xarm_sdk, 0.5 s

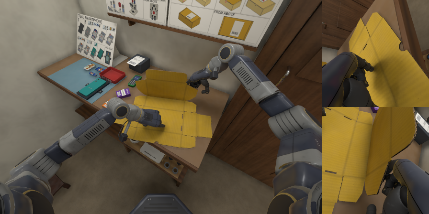R 605 -183 115, -9 -14 -99, 51 85 -17, 29, tips 16 16 107, 16 76 107, 6 44 75, -10 40 66, -21 39 60. L 470 36 14, 38 -6 -92, 14 99 -1, 56, tips 9 0 125, 13 -97 126, 6 -44 72, -10 -40 64, -22 -40 58. Base. Head 0 50. Camera 113 3 586, 64 0 -77, 0 -100 0
right.set_servo_cartesian([604.7, -182.8, 115.1, -170.4, 0.0, 149.1])
right.set_gripper_position(252)
right.move_thumb(16.2, 16.5, 106.7)
right.move_index(16.1, 76.3, 107.2)
right.move_middle(6.3, 43.7, 74.8)
right.move_ring(-9.9, 40.0, 66.1)
right.move_little(-21.5, 39.2, 59.7)
left.set_servo_cartesian([470.4, 36.4, 14.1, -179.6, 22.5, 172.3])
left.set_gripper_position(494)
left.move_thumb(8.7, 0.5, 124.8)
left.move_index(12.5, -97.1, 125.9)
left.move_middle(6.3, -43.6, 72.4)
left.move_ring(-10.2, -40.1, 64.2)
left.move_little(-21.6, -39.5, 58.2)
base.move(0.0, 0.0, 0.0)
head.move(-0.1, 49.9)

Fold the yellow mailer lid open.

right.set_servo_cartesian([607.8, -159.7, 76.7, -171.0, -0.1, 168.2])
right.move_thumb(16.2, 16.2, 106.6)
right.move_index(16.2, 77.1, 108.0)
right.move_middle(6.1, 43.4, 74.3)
right.move_ring(-10.0, 40.0, 65.4)
right.move_little(-21.2, 39.3, 59.0)
left.set_servo_cartesian([471.7, 38.7, 4.7, -179.5, 21.7, 172.3])
left.set_gripper_position(353)
left.move_thumb(14.6, -6.2, 126.5)
left.move_index(15.3, -88.0, 127.3)
left.move_middle(6.3, -43.6, 67.2)
left.move_ring(-10.2, -40.4, 60.2)
left.move_little(-20.4, -40.6, 55.3)
